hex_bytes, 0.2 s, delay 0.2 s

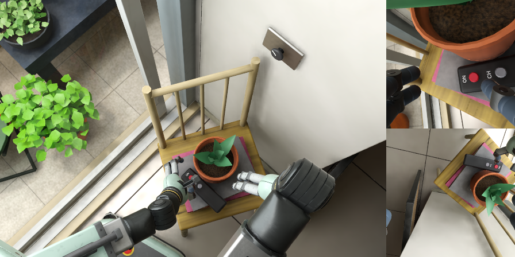R 159 743 55, 0 100 0, -88 0 48, 126, tips 0 -75 146, 12 74 147, -12 74 147. L -31 1068 153, 20 83 52, 52 36 -77, 66, tips 0 42 145, 12 -40 146, -12 -40 146. Camera 1657, 0 96 27, 100 0 0

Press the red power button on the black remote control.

8008008008008008000008008008008008008008008008007B780D8A9800800800793800800800800800800800800800
